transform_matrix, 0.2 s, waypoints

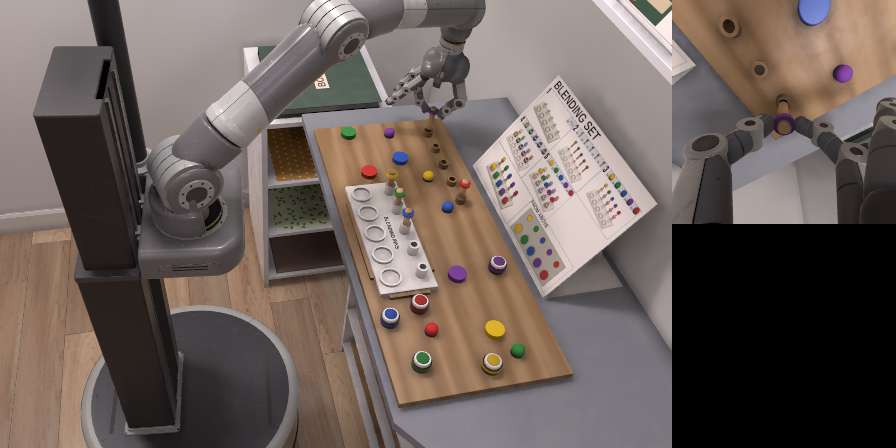R 648 354 104, -3 3 -100, -87 49 4, 20, tips 0 -23 175, 30 109 170, 0 21 177, -30 106 171. Base. Camera 179 -943 1098, 13 67 -73, 99 -12 7
matrix: -0.495 -0.868 -0.034 0.648 -0.869 0.495 0.027 0.354 -0.006 0.043 -0.999 0.104; gripper: 0.020; thumb: 0.000 -0.023 0.175; index: 0.030 0.109 0.170; middle: 0.000 0.021 0.177; ring: -0.030 0.106 0.171
base: 0.000 0.000 0.000

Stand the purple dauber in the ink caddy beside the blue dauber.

matrix: -0.497 -0.867 -0.042 0.647 -0.868 0.497 0.024 0.344 0.000 0.049 -0.999 0.134; gripper: 0.006; thumb: 0.000 -0.012 0.172; index: 0.030 0.108 0.170; middle: 0.000 0.006 0.172; ring: -0.030 0.098 0.176
